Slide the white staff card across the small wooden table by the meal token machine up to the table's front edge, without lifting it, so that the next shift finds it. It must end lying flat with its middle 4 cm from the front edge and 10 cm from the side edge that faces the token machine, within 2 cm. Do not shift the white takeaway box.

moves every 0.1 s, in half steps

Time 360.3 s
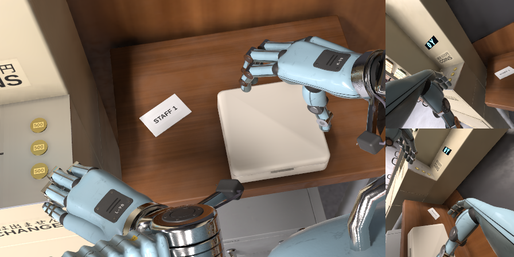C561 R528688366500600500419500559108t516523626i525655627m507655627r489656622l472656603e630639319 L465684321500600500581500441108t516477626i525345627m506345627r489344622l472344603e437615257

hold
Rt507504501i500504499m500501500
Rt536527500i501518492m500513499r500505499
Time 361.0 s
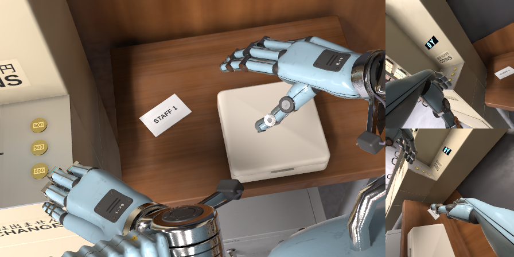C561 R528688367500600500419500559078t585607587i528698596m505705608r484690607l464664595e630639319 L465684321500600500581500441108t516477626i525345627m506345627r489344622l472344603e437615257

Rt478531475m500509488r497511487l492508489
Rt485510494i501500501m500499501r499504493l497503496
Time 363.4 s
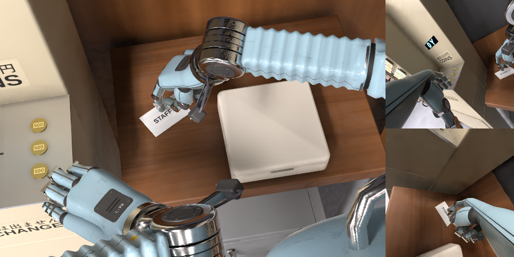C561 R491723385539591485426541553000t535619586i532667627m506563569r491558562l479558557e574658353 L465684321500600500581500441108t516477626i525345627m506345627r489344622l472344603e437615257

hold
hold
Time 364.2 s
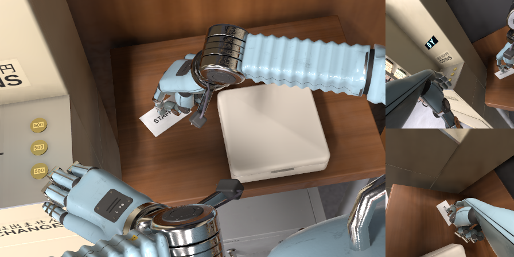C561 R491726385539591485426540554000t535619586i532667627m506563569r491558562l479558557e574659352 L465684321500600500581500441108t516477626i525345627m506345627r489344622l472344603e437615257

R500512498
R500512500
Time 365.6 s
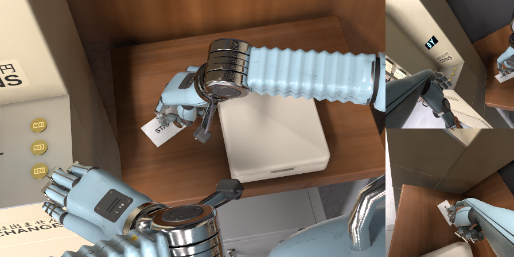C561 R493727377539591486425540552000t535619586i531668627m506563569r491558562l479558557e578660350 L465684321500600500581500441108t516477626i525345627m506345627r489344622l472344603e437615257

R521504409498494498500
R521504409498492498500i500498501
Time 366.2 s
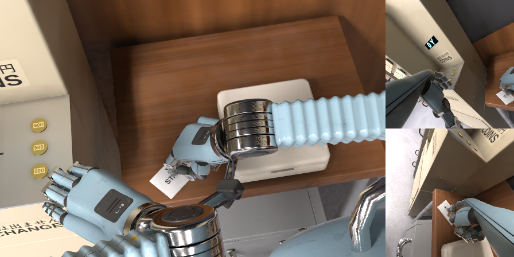C561 R498727354539591489422540548000t535619586i531667627m506563569r491558562l479558557e586664345 L466684321500600500581500441108t516477626i525345627m506345627r489344622l472344603e437615257

R505506480
hold
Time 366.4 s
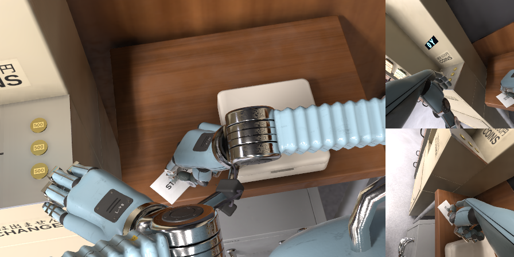C561 R499727352539591488422540548000t535619586i531668626m506563569r491558562l479558557e586664344 L465684321500600500581500441108t516477626i525345627m506345627r489344622l472344603e437615257

R502504496498498496500i501497501
hold
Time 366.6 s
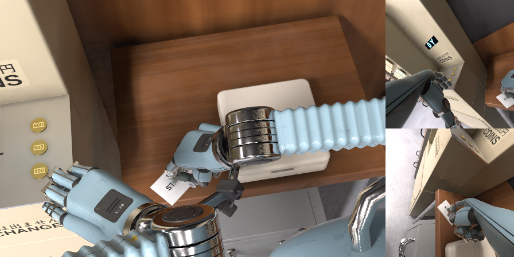C561 R499727351539591489421540547000t535619586i532667626m506563569r491558562l479558557e586664344 L465684321500600500581500441108t516477626i525345627m506345627r489344622l472344603e437615257

hold
Ri501497502
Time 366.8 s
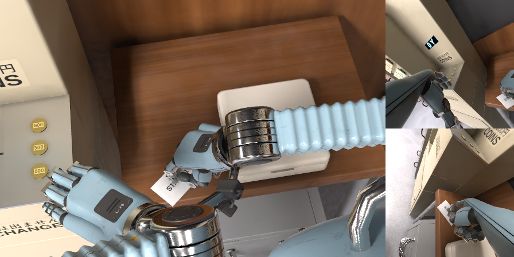C561 R499727351539591489421540547000t535619586i532666626m506563569r491558562l479558557e586664344 L465684321500600500581500441108t516477626i525345627m506345627r489344622l472344603e437615257

Ri501496502
hold
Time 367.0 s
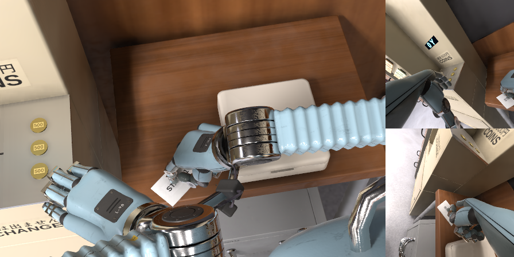C561 R499727351539591489421540547000t535619586i532666627m506563569r491558562l479558557e586664344 L465684321500600500581500441108t516477626i525345627m506345627r489344622l472344603e437615257

R500498500500500500500i500497502
R502490498498500498500i499497502
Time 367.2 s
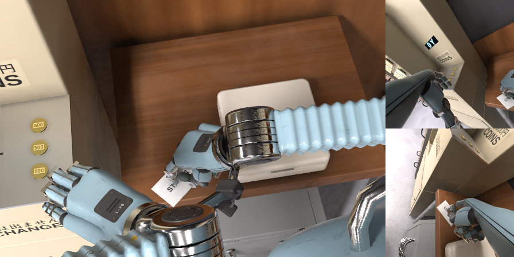C561 R499727351539591489421540547000t535619586i533664628m506563569r491558562l479558557e586664344 L465684321500600500581500441108t516477626i525345627m506345627r489344622l472344603e437616257

R508478503i499501500
R528460524i500503499
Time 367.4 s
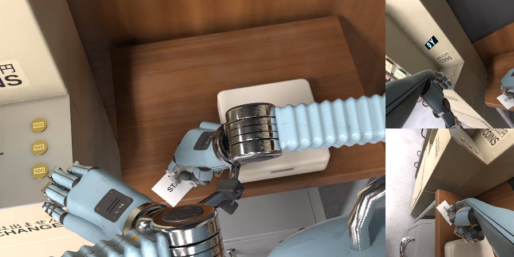C561 R499725352540591488422541547000t535619586i532663629m506563569r491558562l479558557e587663345 L465684321500600500581500441108t516477626i525345627m506345627r489344622l472344603e437615257

R551448546i500504498
R566444559
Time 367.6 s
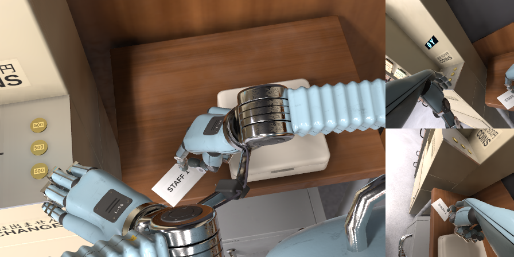C561 R505719356540591488422541547000t535619586i532666628m506563569r491558562l479558557e592656347 L465684321500600500581500441108t516477626i525345627m506345627r489344622l472344603e437615257

R568446561
R560454554
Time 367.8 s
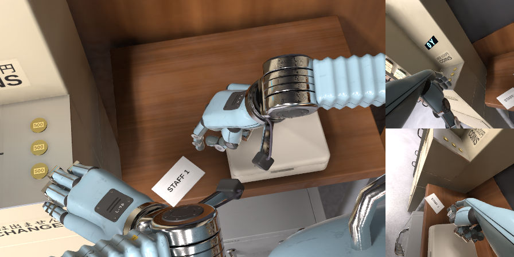C561 R512713363540591488421541547000t535619586i532667627m506563569r491558562l479558557e599647348 L466684321500600500581500441108t516477626i525345627m506345627r489344622l472344603e437615257

R549464544
R526480526
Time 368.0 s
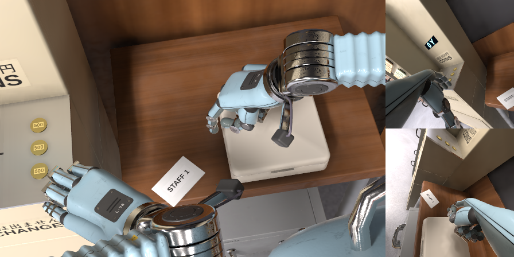C561 R518709368540591488421541547000t535619586i532667627m506563569r491558562l479558557e604639348 L466684321500600500581500441108t516477626i525345627m506345627r489344622l472344603e437615257

R507494509
hold
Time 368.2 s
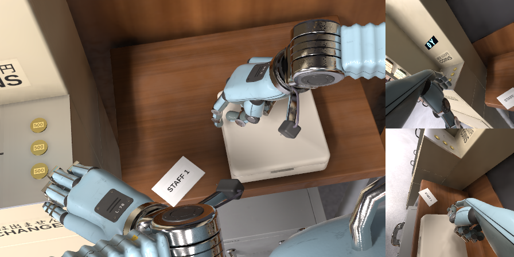C561 R519708370540591488422541547000t535619586i532667627m506563569r491558562l479558557e604638348 L465684321500600500581500441108t516477626i525345627m506345627r489344622l472344603e437615257

hold
hold
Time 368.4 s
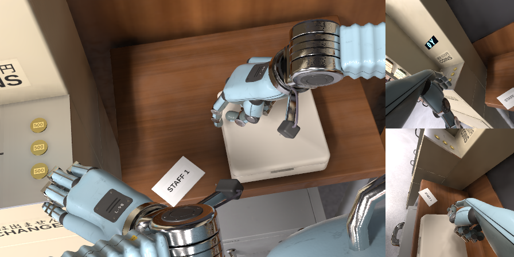C561 R519708370540591488422541547000t535619586i532667627m506563569r491558562l479558557e604638349 L465684321500600500581500442108t516477626i525345627m506345627r489344622l472344603e437615257

hold
hold
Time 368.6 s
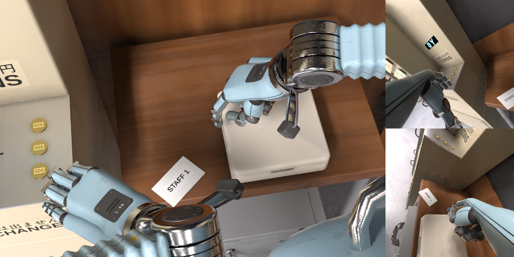C561 R519708370540591488422541547000t535619586i532667627m506563569r491558562l479558557e604638349 L465684321500600500581500442108t516477626i525345627m506345627r489344622l472344603e437615257

hold
hold
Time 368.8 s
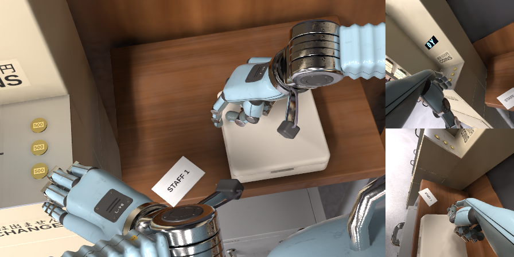C561 R519708369540591488422541547000t535619586i532667627m506563569r491558562l479558557e604638349 L465684321500600500581500442108t516477626i525345627m506345627r489344622l472344603e437615257

hold
hold
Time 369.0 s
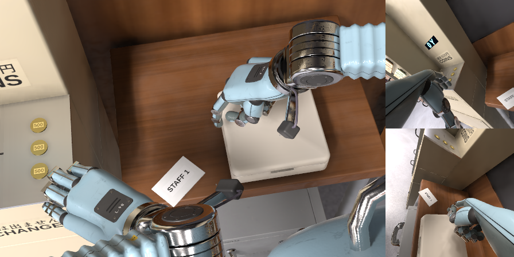C561 R519708369540591488422541547000t535619586i532667627m506563569r491558562l479558557e604638349 L465684321500600500581500442108t516477626i525345627m506345627r489344622l472344603e437615257

done
